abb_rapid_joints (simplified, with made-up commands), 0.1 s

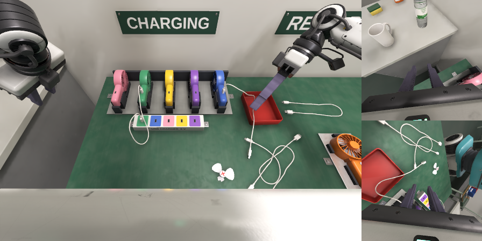R joints 76 48 -80 70 -62 99 -23, 448 -245 131, -40 48 -78, -58 52 62, 38. L joints 98 61 -99 121 -115 109 126, 435 393 195, 20 54 -82, 94 -34 0, 38. Torso joints 377. Base. Head 0 58. Camera 139 0 531, 53 0 -85, 0 -100 0
T_ROB_R: MoveAbsJ [76.2,48.3,-79.6,70.3,-61.6,99.0,-23.0], v10, fine, tool0;
T_ROB_R: g_MoveTo 37.8;
T_ROB_L: MoveAbsJ [98.2,60.8,-98.5,121.2,-115.1,109.1,126.0], v10, fine, tool0;
T_ROB_L: g_MoveTo 37.6;
Set_torso [376.8];
Set_base [0.0,0.0,0.0];
Set_head [0.0,58.0];

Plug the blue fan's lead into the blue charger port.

T_ROB_R: MoveAbsJ [74.6,48.4,-78.6,72.2,-63.0,101.1,-37.8], v150, fine, tool0;
Set_base [0.1,0.2,0.0];
Set_head [0.2,58.0];
